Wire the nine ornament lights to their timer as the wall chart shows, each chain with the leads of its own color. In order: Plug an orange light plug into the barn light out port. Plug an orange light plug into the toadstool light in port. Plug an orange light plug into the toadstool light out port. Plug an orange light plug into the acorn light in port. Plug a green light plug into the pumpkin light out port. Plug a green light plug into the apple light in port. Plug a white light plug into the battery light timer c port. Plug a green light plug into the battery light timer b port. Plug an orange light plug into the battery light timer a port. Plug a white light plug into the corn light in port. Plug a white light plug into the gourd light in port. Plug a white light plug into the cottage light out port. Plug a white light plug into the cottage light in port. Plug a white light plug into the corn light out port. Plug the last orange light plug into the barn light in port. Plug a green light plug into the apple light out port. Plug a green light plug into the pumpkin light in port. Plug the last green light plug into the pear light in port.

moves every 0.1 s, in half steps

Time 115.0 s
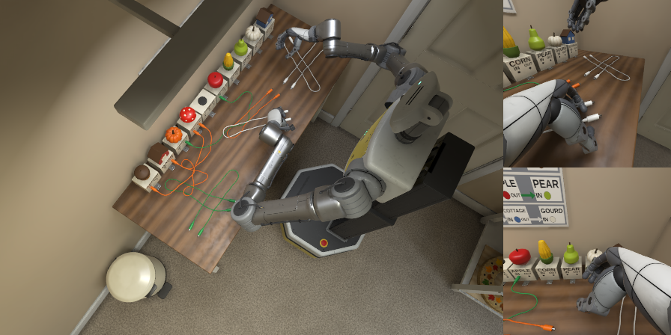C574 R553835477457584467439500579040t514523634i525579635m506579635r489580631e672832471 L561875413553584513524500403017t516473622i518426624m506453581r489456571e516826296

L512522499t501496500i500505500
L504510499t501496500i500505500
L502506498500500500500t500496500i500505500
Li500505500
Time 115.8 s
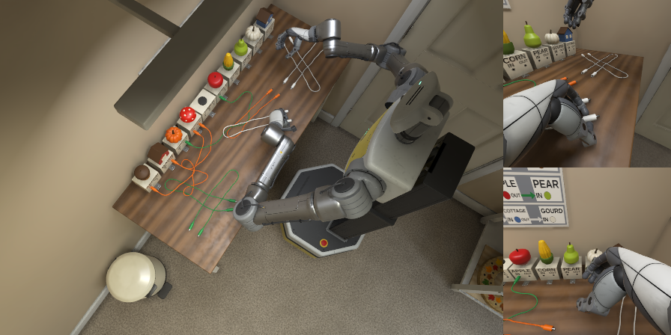C574 R553835477457584467439500579040t514523634i525579635m506579635r489580631e672832471 L563877413553584513524500403004t517464622i518435624m506453580r489456571e517828297

Lt501496500i501505500
Lt500496500i500505500
Lt500497499i500503498
Lt501488496i502511494m500500497r500500497
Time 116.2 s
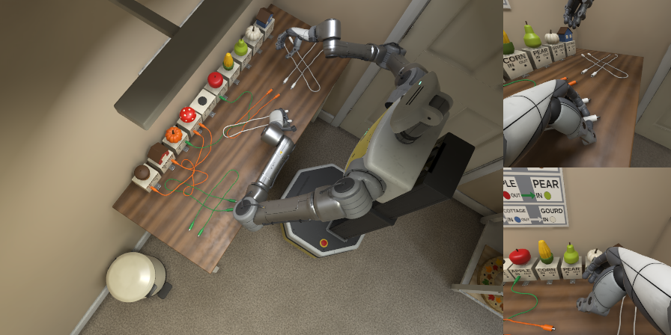C574 R553835477457584467439500579040t514523634i525579635m506579635r489580631e672832471 L563877413553584513524500403000t518462622i519438624m506453580r489456571e517828297

L499504496t502480491i504519488
L499490496t502478491i504520488m500500496r500500497
L500478498t502478491i504520488m500500497r500500497
L496466499500492500500t502480492i504518490m500500497r500500497
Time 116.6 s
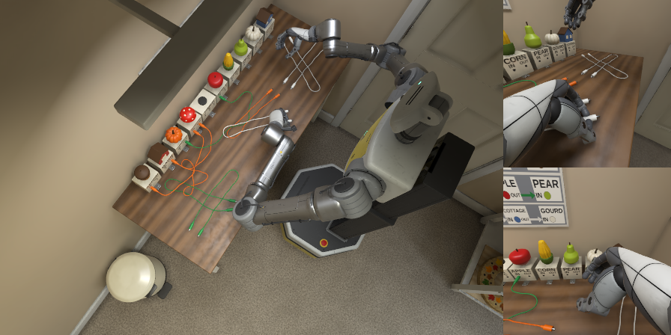C574 R553835477457584467439500579040t514523634i525579635m506579635r489580631e672832471 L563876413553584513524500403000t518460621i519439622m507453576r489456567e517827296

L491462496498484498500t501486495i503513494m500500497r500500497
L481464496496472499500t500491497i501508497m500500497r500499497
L471466496496464499500t500489496i501511495m500500497r500499497
L463472498496462499500t501486494i501513492m500500497r500499497
